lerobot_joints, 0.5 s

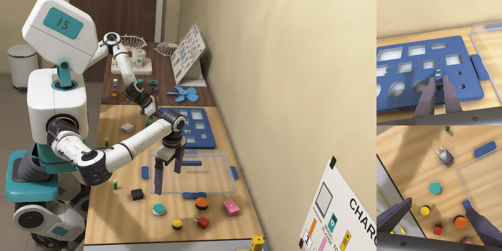R joints 143 70 -127 103 -71 100 -106, 400 -400 162, 0 0 -100, 71 71 0, 128. L joints 113 30 -119 120 -130 61 96, 544 76 76, 69 -13 -71, -17 -99 1, 17. Torso joints 211. Base. Camera 70 -1399 1091, 30 78 -55, 95 -29 10
{"right_j1.pos": 142.8, "right_j2.pos": 70.0, "right_j3.pos": -126.9, "right_j4.pos": 103.3, "right_j5.pos": -71.3, "right_j6.pos": 99.6, "right_j7.pos": -105.7, "right_grip.pos": 100, "left_j1.pos": 113.4, "left_j2.pos": 29.9, "left_j3.pos": -118.7, "left_j4.pos": 119.6, "left_j5.pos": -129.6, "left_j6.pos": 60.9, "left_j7.pos": 96.4, "left_grip.pos": 13, "t1.pos": 210.6, "forward.pos": 0.0, "left.pos": 0.0, "turn_left.pos": 0.0}

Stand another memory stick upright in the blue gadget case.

{"right_j1.pos": 142.8, "right_j2.pos": 70.1, "right_j3.pos": -126.9, "right_j4.pos": 103.3, "right_j5.pos": -71.2, "right_j6.pos": 99.5, "right_j7.pos": -105.8, "right_grip.pos": 100, "left_j1.pos": 112.0, "left_j2.pos": 29.4, "left_j3.pos": -119.2, "left_j4.pos": 119.6, "left_j5.pos": -131.9, "left_j6.pos": 61.5, "left_j7.pos": 97.4, "left_grip.pos": 6, "t1.pos": 210.6, "forward.pos": -0.2, "left.pos": -0.1, "turn_left.pos": 0.0}
